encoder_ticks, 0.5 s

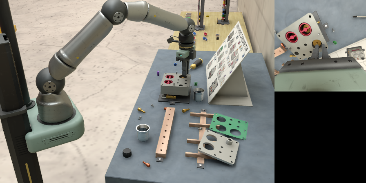R joints 17 42 18 74 -13 65 63, 656 -63 98, 0 0 -100, 87 50 0, 10. Torso joints 478. Base. Camera -150 -1234 746, 37 80 -47, 90 -44 -4
2237,2527,2254,2894,1896,2792,2761,10,478,0,0,2048

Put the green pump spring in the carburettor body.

2168,2703,2232,2620,1886,2886,2756,28,478,0,0,2048
